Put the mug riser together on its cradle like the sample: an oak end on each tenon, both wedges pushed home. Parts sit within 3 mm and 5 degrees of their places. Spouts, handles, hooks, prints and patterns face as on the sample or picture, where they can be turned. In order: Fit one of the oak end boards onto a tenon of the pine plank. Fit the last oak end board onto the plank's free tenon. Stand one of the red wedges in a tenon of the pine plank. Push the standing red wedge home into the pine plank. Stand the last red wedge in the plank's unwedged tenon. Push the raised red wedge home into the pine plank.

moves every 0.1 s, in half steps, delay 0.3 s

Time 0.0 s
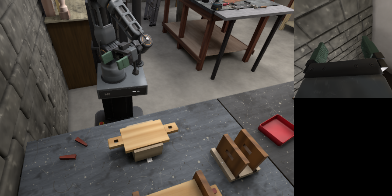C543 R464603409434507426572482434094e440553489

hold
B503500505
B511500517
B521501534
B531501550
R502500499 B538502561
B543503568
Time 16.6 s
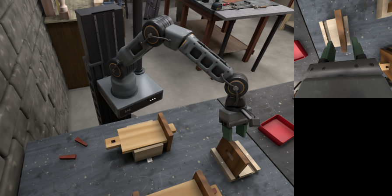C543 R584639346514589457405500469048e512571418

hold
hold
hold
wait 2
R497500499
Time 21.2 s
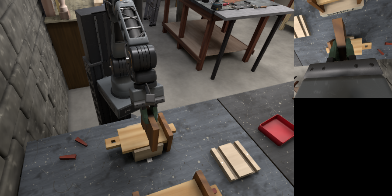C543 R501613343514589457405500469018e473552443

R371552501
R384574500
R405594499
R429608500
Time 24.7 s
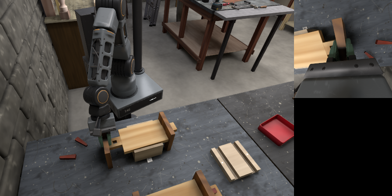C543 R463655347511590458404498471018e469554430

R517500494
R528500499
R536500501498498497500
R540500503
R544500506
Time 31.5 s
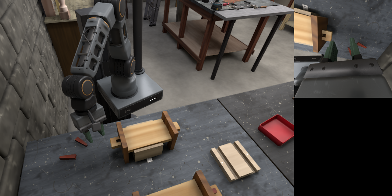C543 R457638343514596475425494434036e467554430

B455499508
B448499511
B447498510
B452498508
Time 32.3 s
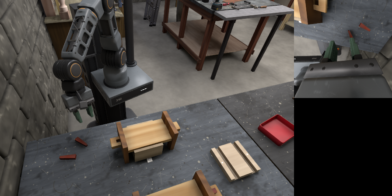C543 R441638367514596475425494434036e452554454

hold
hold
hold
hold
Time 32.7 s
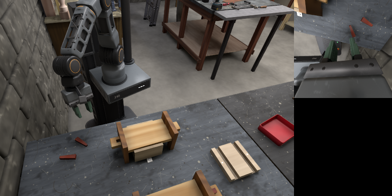C543 R440638370514596475426494433036e449554458

hold
hold
R500502500 B500500500
R494508499500498500500
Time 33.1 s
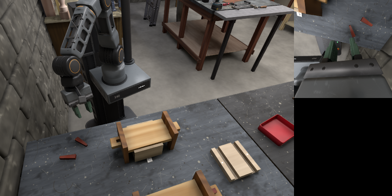C543 R439638371514596475426494433036e449554458

R487520499502494499500
R477538498503490501500
R466556495504486502500
R456576494506480501500
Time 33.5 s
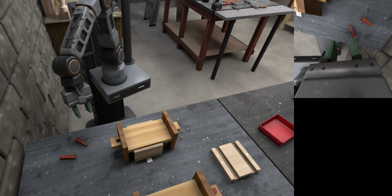C543 R439638371514596475426494433036e449554457

R449588494507476500500
R449588494506478501500
R454578494506480501500
R467568497504486502500
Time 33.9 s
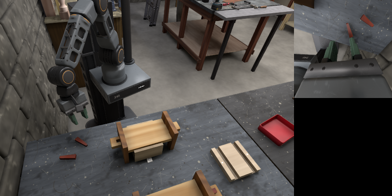C543 R432650370516597480433496426036e445557449

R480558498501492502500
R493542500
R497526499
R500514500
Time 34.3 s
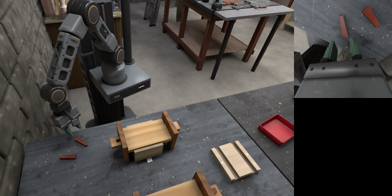C543 R423667369518597487445499417036e438564436

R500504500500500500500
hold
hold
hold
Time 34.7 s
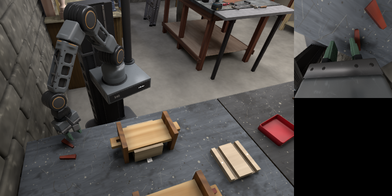C543 R421673369518597487446499416036e436567433

R496492500
R487484499
R475474494500498500500
R464470492
R457480492
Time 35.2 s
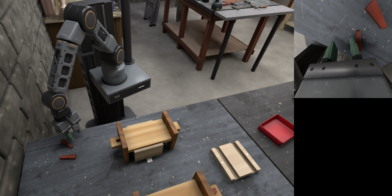C543 R421673369518597487446499416036e436566433

R454498491500498500500
R457518492
R464528492
R475526494
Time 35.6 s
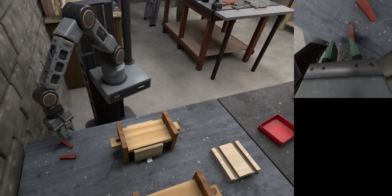C543 R414668368518597487447499415036e434566434

R486518497
R493508500
hold
hold
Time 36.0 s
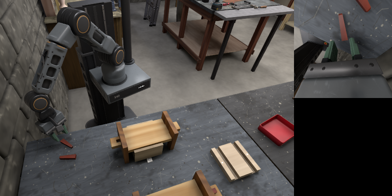C543 R407672367519597488448499415036e430570431

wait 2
R501510497500498500500
R501522497500498500470
R501526497
R499520498
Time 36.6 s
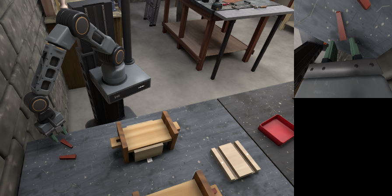C543 R406673367518598488448499415036e429571430

R499510498
hold
hold
R500500500500500500491
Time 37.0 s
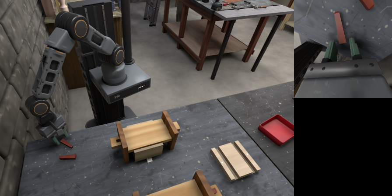C543 R406678366519598488448499414032e428573428

R500500500500500500492
R500500500500500500492
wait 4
R500488500
R503476501
R510460501498496504500
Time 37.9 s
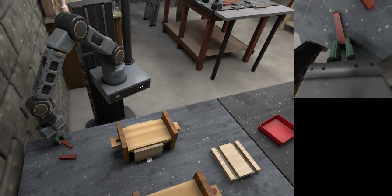C543 R406678366519598488448499414017e428574428

R523450502494490509500
R538446504489480516500
R554444506483472522500
R570436506479466527500
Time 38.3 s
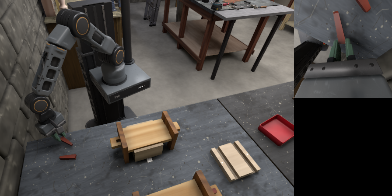C543 R407672366517598487450497413017e429571430

R580430506477462531500
R584428506474460533500
R587428507474460533500
R590430507474460533500
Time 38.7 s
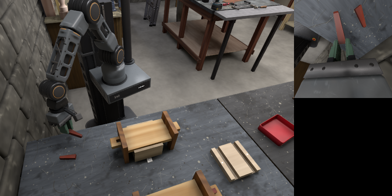C543 R419659367503597477472479407017e440561440

R590434507474460533500
R589438506475460532500
R588442504475460532500
R588448504475462532500
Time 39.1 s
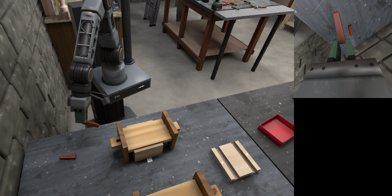C543 R438644367489590458508458409017e451554457

R588452504476462529500
R590456504476462529500
R598458505475462532500
R605464505474460533500
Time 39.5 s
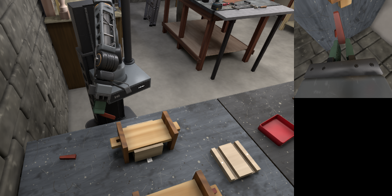C543 R457632368484577439543450425017e454552471

R610470506474458533500
R614478508474458533500
R619486508474458533500
R621494509472458534500
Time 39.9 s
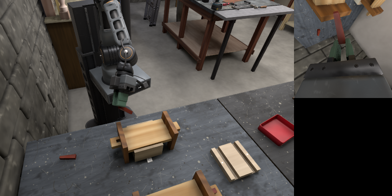C543 R479624369487562422573453450017e454552475

R620500510472458534500
R618506511474458533500
R612512509474458533500
R602522509475460532500
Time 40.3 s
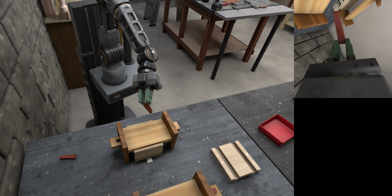C543 R504622371499544410593468483017e458552470

R588528508478464528500
R565536506482470523500
R544544503484476520500
R518550498490484514500
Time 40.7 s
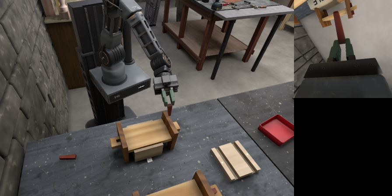C543 R527625373517530406598491516017e468554463

R498550494494490509500
R489538493
R488526496
R492514498
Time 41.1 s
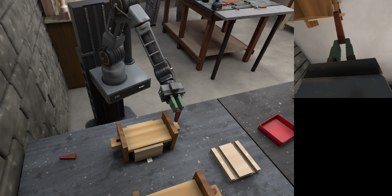C543 R535635373529524407595505531017e477558456

hold
hold
hold
hold
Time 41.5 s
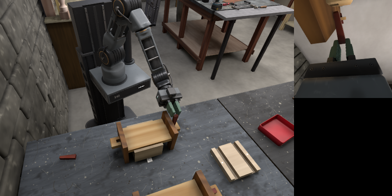C543 R533639373529523407595507532017e480560453

R498506501
R497514502
R497520502
R498522501
R498522501
R500520500
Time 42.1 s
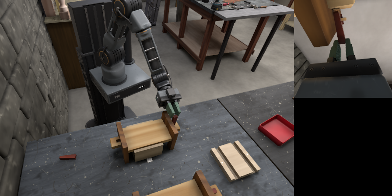C543 R532641373529523407595507532017e481560452

hold
R500506500
hold
hold
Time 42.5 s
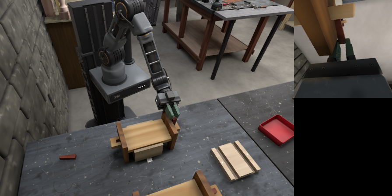C543 R532645373529523407595507531017e483562450

hold
R500502500500500500513
hold
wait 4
R500494500503500501500
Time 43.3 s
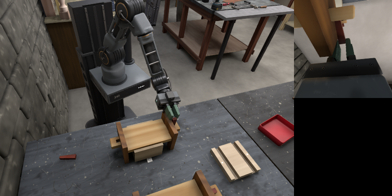C543 R532645373529523407595507531022e483562450

R500486500506500501500
R502480499508500502500
R503480498514500503500
R507486496522502505500
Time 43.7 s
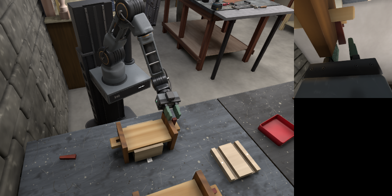C543 R532645373529524407595507531030e483562450

R511496495535502506500
R516502495540502508500
R517502497540502508500
R516506499535500506500
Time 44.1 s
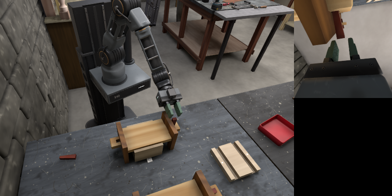C543 R533641373528534410595505532030e479559454

R512508500524498504500
R506516498514500503500
R502526499
R500532500
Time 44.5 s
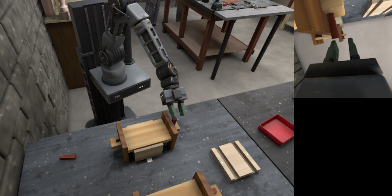C543 R536642372525558423595501532030e476558455

R500534500500500500500
R500530500
R499526498
R497518499
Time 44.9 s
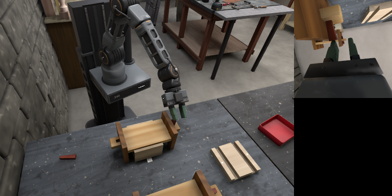C543 R537646372525563426595500532030e478559453

hold
hold
hold
hold
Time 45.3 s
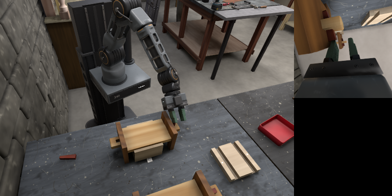C543 R538650372525563426595500532030e480561451

hold
R499496498
R497484499
R492466498502504499500
R481458496503508498506
R463466490507514496500
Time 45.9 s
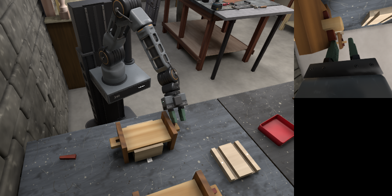C543 R537650372525563426595500532030e480560451

R444478483508522495500
R424486477512532493500
R406488474514540491500
R389488471517546489500
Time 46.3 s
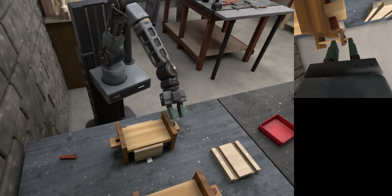C543 R533643371522564426596497527030e475558455

R378488468520550490500
R374490466521552489500
R375492467520554487500
R375498467520554487500
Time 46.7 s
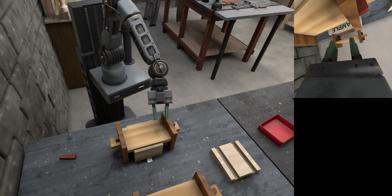C543 R514639366507570429599489499036e469556456

R375504467521554489500
R379516470521554489500
R385526471520554490500
R390540472519554488500
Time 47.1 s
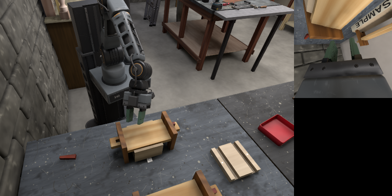C543 R488638359489580441590483460036e463555455

R395550472519554488500
R399560474520552490500
R404564475520552490500
R412566477517548489500
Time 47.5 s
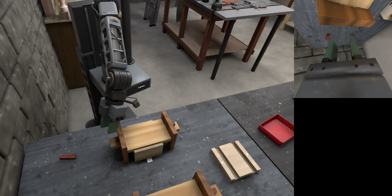C543 R463643353477589460566484427036e460558446

R422562481515544490500
R435554484514538491500
R449548487510530494500
R464548492507520496500
